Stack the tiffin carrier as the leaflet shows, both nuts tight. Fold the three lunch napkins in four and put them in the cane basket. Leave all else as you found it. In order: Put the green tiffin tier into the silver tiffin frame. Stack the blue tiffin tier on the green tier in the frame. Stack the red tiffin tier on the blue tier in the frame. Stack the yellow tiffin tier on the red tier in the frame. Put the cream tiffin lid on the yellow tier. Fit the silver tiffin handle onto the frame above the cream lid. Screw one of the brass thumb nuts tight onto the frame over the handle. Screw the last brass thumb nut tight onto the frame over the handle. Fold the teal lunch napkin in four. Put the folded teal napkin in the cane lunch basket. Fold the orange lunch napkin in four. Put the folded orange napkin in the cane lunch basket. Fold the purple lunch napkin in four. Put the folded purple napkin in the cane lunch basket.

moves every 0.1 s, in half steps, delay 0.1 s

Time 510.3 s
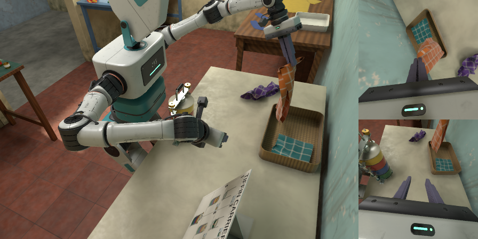C542 R523659406540571559583500444049e421617373 L604634474534586463442551563003e532603550

L508536496497506497500
L510538495495502496500
L513540494493500496500
L513538492494498494500
L515536492492496493500
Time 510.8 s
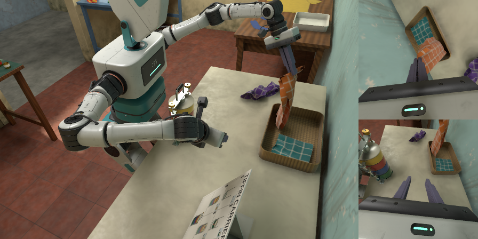C542 R523659406540571559583500444049e421617373 L607646472538582458445557562003e534608556

L518536491492494493500
L520536492492490491500
L522534490491490491500
L525534489491488491500
L527536490491488491500e503510503
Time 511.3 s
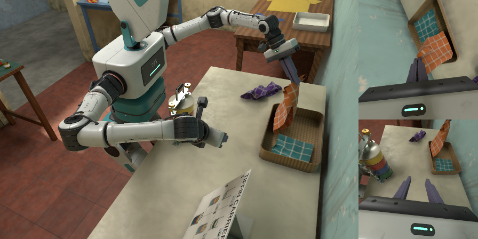C542 R523659406540571559583500444049e421617373 L613656469549575456445566551003e536613560

L525534489491488489500
L523532489491488489500
L523532489492488491500
L523532489492488491500
L525532489493490489500
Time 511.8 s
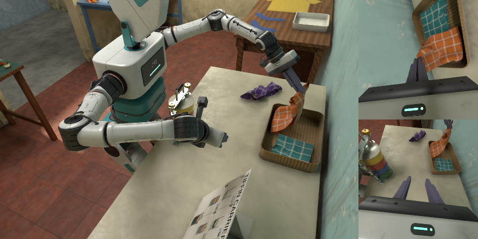C542 R523659406540571559583500444049e421617373 L619664467560567457446574540003e537616559

L523534489493490489500
L522534490492488491500
L522532490494490492500
L522532490495490490500
L522534490495490490500
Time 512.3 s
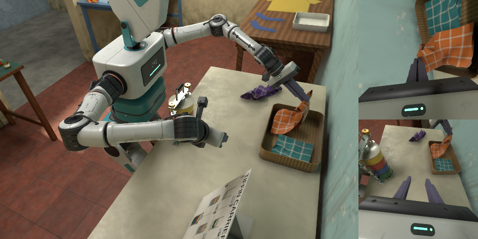C542 R523659406540571559583500444049e421617373 L625674464570559459450581531003e538621554

L523532489495490490500e501520473
L522532490494490492500
L520530492494490492500
L517528493494490492500
L513518494
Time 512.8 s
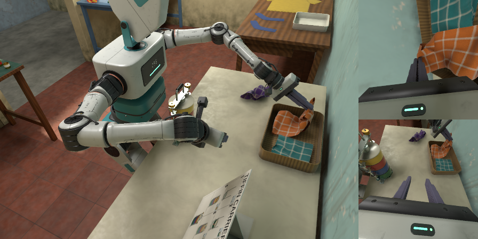C542 R523659406540571559583500444049e421617373 L631682461578551463454586522003e539629547

L508510496499496496500
hold
hold
hold
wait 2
L500494500499502502500
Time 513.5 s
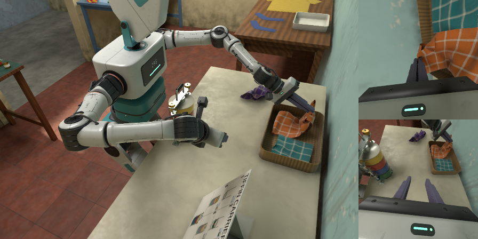C542 R523659406540571559583500444049e421617373 L632684461579550464455587521003e538630545

L499484502
L497470503503502505500
L493462502504504508500
L491450501505506510500
L491446503505508510500
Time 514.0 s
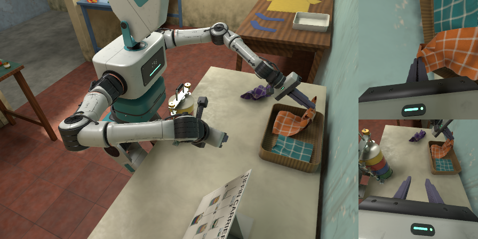C542 R523659406540571559583500444049e421617373 L631677461576554463452584524003e538624547

L490442505505508510500
L487444506507508511500e494468506
L482448509507510511500e496468507
L475450511507512511500
L472450514508512513500
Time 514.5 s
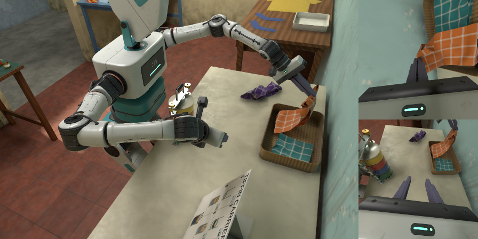C542 R523659406540571559583500444049e421617373 L626660463565564460446577534003e537616550

L470452515510512514500
L468452515510512514500
L465456516508512513500
L463462517509512511500
L460470520511514512500
